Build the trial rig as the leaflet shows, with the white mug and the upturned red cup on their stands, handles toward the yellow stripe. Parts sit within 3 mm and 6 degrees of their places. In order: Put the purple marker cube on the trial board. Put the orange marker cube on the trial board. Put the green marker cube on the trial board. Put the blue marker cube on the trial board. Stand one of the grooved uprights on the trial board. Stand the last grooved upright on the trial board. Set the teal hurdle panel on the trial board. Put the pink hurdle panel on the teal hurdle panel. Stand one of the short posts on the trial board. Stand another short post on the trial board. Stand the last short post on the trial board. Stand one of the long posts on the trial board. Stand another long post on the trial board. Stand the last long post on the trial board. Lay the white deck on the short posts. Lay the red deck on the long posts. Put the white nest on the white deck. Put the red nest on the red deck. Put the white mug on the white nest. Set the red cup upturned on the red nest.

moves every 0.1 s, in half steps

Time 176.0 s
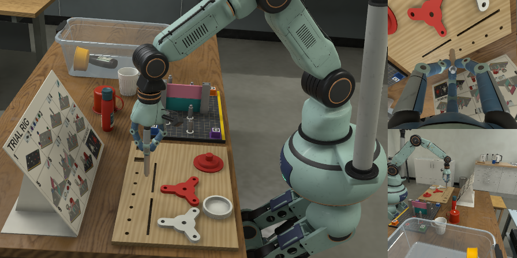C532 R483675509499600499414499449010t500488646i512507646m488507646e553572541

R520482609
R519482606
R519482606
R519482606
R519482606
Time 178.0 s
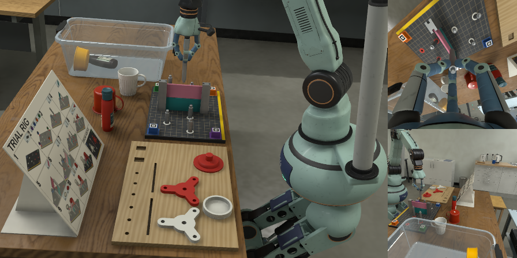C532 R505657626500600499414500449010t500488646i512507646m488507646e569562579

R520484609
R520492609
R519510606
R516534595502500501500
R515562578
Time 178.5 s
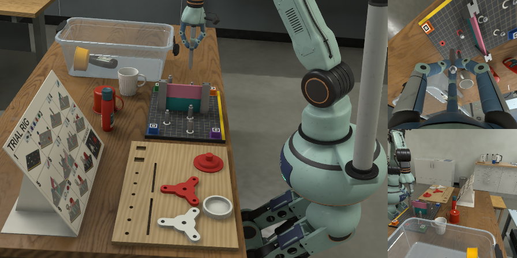C532 R510658655500600499414500449010t500488646i512507646m488507646e565569594

R513586560
R507598537
R503594521
R502576508
R501554503
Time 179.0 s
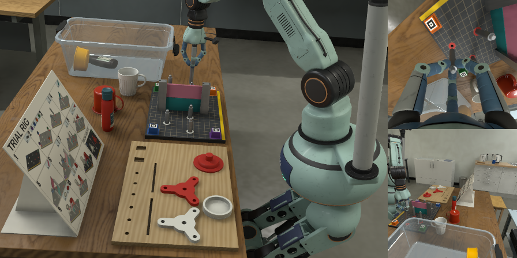C532 R512681665500600499414500449010t500488646i512507646m488507646e560580604

R500534500
R501520498
R499510497
R498504499
hold
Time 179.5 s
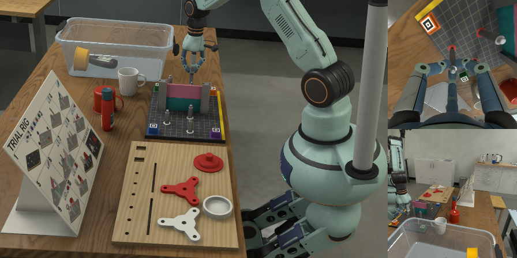C532 R512687665500600500414500449010t500488646i512507646m488507646e559581606

hold
R500506500
R500512500
R500512500
R500510500
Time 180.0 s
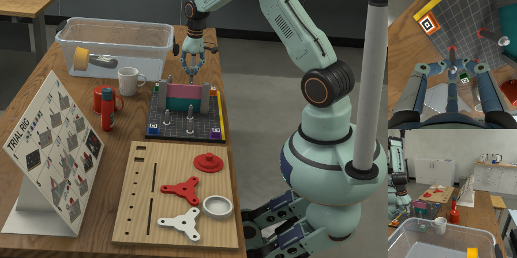C532 R512689665500600500414500449010t500488646i512507646m488507646e558582606

R500510500
R502512501499500502500t500511495i484491490
R503510499
R503508499499500502500
hold
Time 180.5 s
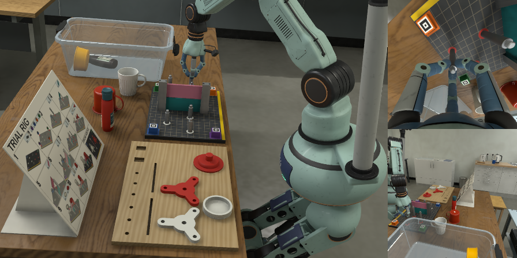C532 R513692665499600499414498449010t500488646i512507646m488507646e558583607

hold
Rt500508496i488493493m513494493
Rt500503499i496498498m505498498
Rt500499500i501501500m499501500
Rt500497500i503501500m497502500
Rt500495500i504502500m496502500
Rt500481500i515508500m485508500
Rt500476500i524514500m476514500
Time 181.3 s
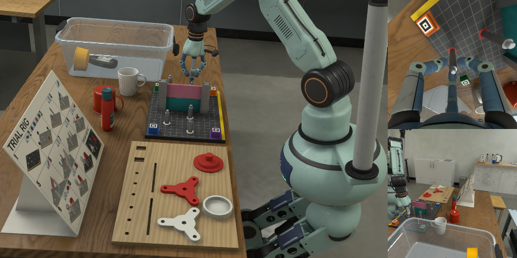C532 R513692665499600499414498449031t500476647i521512646m480512646e558583607

Rt500474500i523513500m477513500
Rt500483500i515509500
hold
hold
hold
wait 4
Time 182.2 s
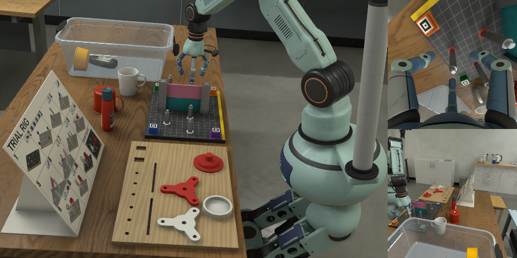C532 R513692665499600499414498449075t500454647i539523646m460523646e558583607

R500496500
R500480500
R501460498
R500438486
R499426467499502502500
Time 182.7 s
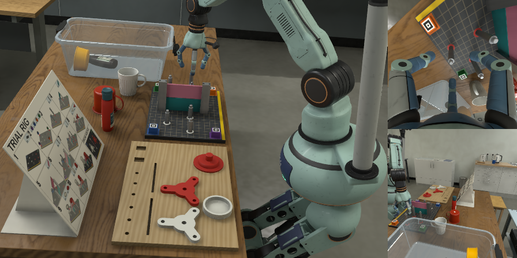C532 R513681663498600499414498449075t500454647i539523646m460523646e560579604

R501440434
R499462407500504500500
R497484395501506498500
R498500393498508499500
R500508394498508499500
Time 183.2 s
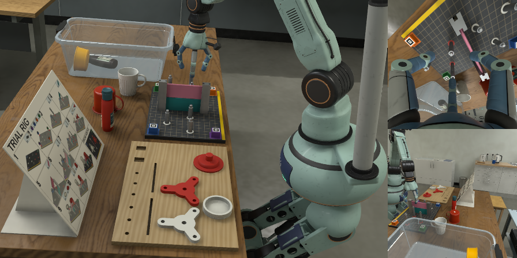C532 R512675637498600500411498454075t500454647i539523646m460523646e565567588

R499510391498510499500
R500510394498510499500
R500510394498510499500
R500510394498508499500
R498512393498508499500
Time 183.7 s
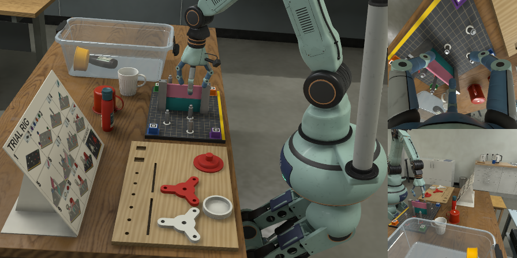C532 R512678608498600500408499462075t500454647i539523646m460523646e569561574

R499512391498510499500
R498510393497510501500
R499510396497508501500
R500510394498508499500
R499510391498510499500
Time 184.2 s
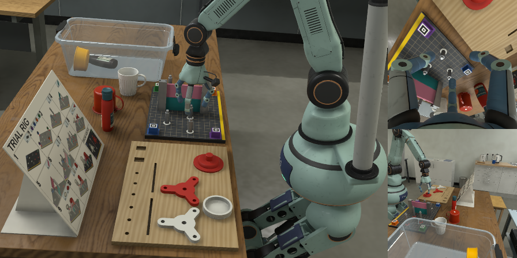C532 R512681579499600500405499470075t500454647i539523646m460523646e572558565

R499510391497510501500
R498510393497508501500
R498512393498508499500
R498512393498510499500
R498510393497510501500
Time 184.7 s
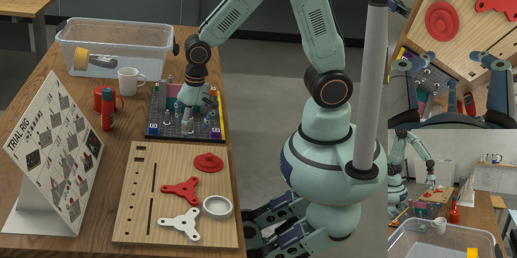C532 R512684549499600500402499479075t500454647i539523646m460523646e571558557

R497510395497508501500
R497512395498508499500
R498512393498510499500
R497512390498510499500
R498512393497508501500
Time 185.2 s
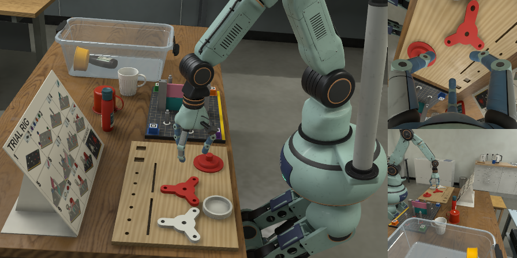C532 R511687520499600500401499488075t500454647i539523646m460523646e566562548

R497512390497508501500
R498512393500510500500
R499512391500510500500
R497516395497508501500
R498522393497508501500
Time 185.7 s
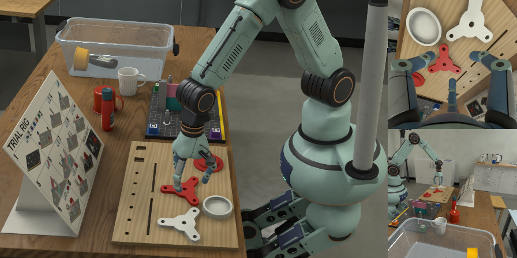C532 R511691491499600500400499496075t500454647i539523646m460523646e560569534

R497532402498506499500
R498542412498504499500
R498548438
R499546464
R501536484
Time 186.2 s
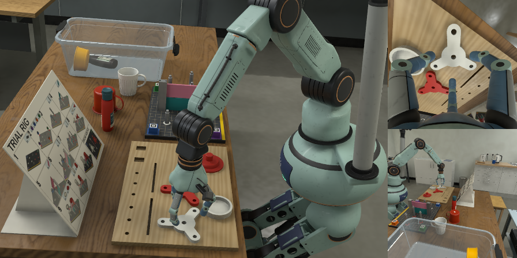C532 R510702473500600500400500499075t500454647i539523646m460523646e554580520

R500524496
R498512499
R500506500
hold
R500502500
hold
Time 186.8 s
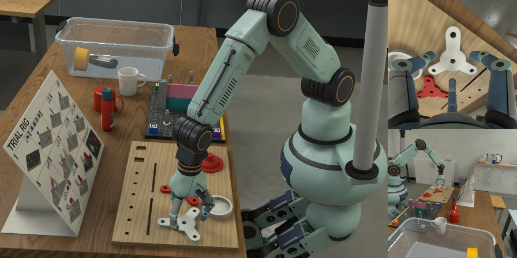C532 R510704473499600499400499499075t500454647i539523646m460523646e553582519

hold
R499514502500502500500
R499526502
R498524499
R498516499499500502500
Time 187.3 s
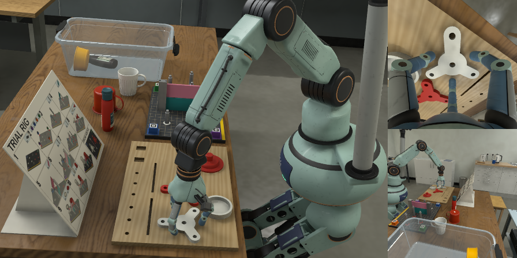C532 R510709473499600499400499499075t500454647i539523646m460523646e552584518

hold
hold
hold
Rt500505500i496497500m504497500
hold
Rt500505500
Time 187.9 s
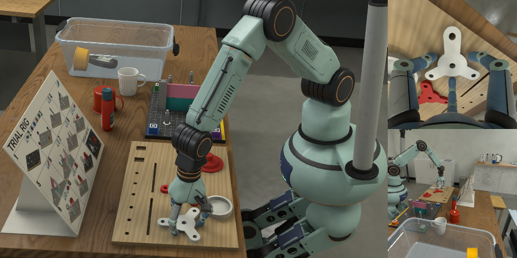C532 R510709473499600499400499499068t500458647i537521647m463521646e551584517

Rt500505500i496498500m504498500
Rt500505500i496498500m504498500
Rt500505500i496498500m504498500
Rt500505500i496498500m504498500
Rt500505500i496498500m504498500
Rt500500499i501500500m504498500
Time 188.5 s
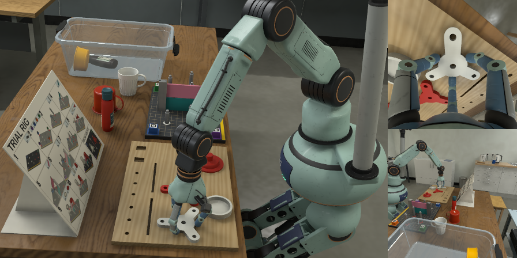C532 R510709473499600499400499499058t500464647i533519647m468518647e551584517

Rt500504499i496497499m504498499
Rt500509497i489493496m510494497
Rt500514496i482490494m515491495
R500498500t500514496i482490494m516491495
R500482504
R500464514
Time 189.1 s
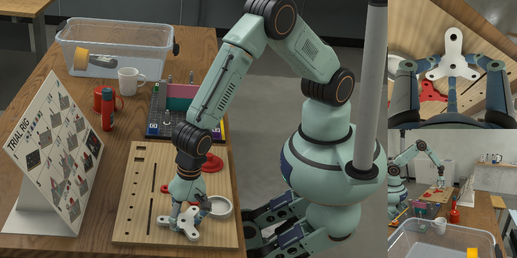C532 R510707474499600499400499499054t500466646i531519646m469517646e552583518

R500456542m516491494
R498456572
R497464592
R495474603
R496484606
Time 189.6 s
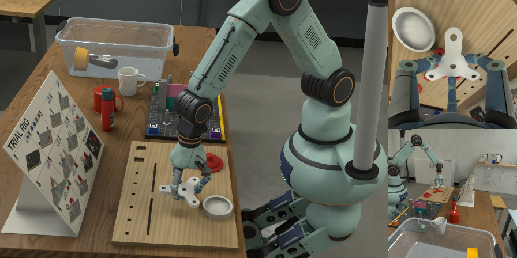C532 R509698496498600498400498499054t500466646i531519646m469517646e556572531

R497488604
R496490606
R497490604
R497490604
R496490606i483489494m516492494
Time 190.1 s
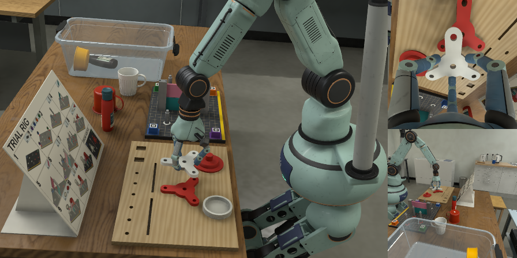C532 R509695524498600498400498499054t500466646i531519646m469517646e560566545

R494490605
R496490606
R497490604503500499500
R497490607
R495490607
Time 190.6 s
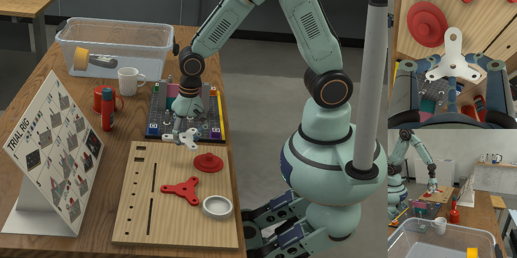C532 R508692553499600499400499499054t500466646i532518646m470517646e563563556

R494490605
R496490606
R495490607
R496492606
R496494606
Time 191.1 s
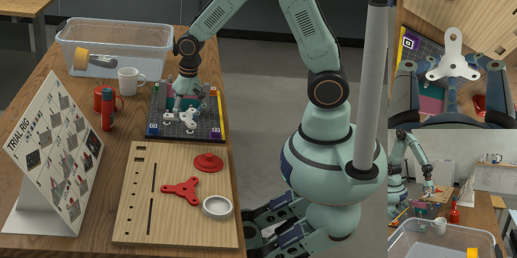C532 R507690582499600499400499499054t500466646i532518646m470517646e563563566

R495496603
R497500597
R496508578
R499516556
R498518529
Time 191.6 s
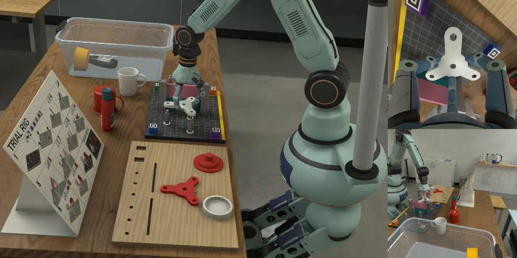C532 R506692603499600499400499499054t500466646i532518646m470517646e560566575

R498514511
R500510504
R499506502
R500504500
hold
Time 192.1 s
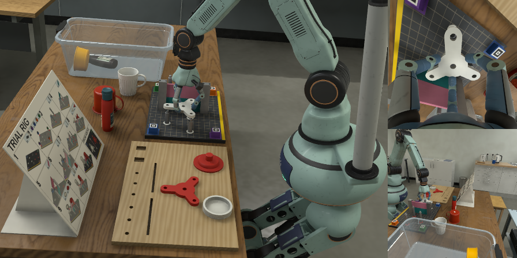C532 R506694604499600500400499499054t500466646i532518646m470517646e558568576

hold
hold
R501504498
R503510499
R503514499
R500512500
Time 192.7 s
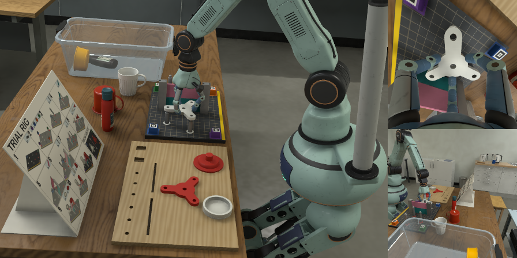C532 R506696603499600500400499499054t500466646i532518646m470517646e557569577

R500510500500498500500
R500510500
R500510500498500499500
R500508500
R500504500
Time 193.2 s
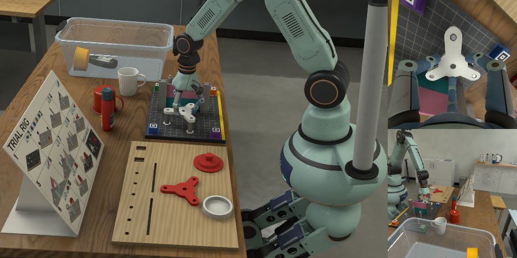C532 R506699604500600499400500499054t500466646i532518646m470517646e556570578

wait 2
Rt500507498i491495498m508496498
Rt500499500i500500501m501500500
Rt500498500i502501500m498501500
Rt500496500i504502500m497502500
Rt500490500i508505499m492505500
Rt500490500i508505500m491505500
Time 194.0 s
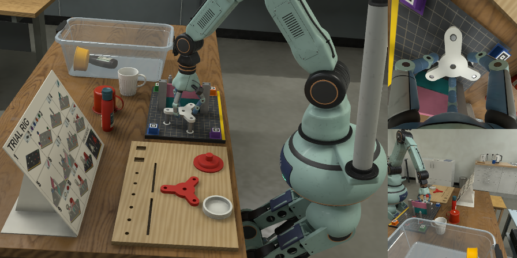C532 R506699603500600499400500499068t500459646i537522646m464521646e556570578

Ri504503500m494503500
hold
hold
Ri500499500
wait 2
R501490498
R500474496
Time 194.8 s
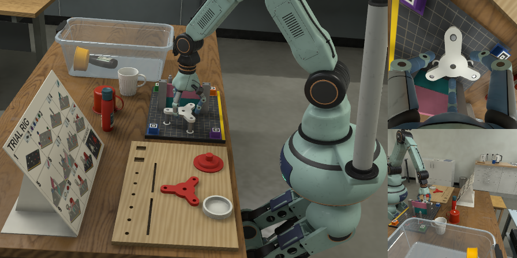C532 R506698603500600499400500499076t500454646i540523646m460523646e556570577

R501468472
R501476437
R504486411
R504496399
R504504394
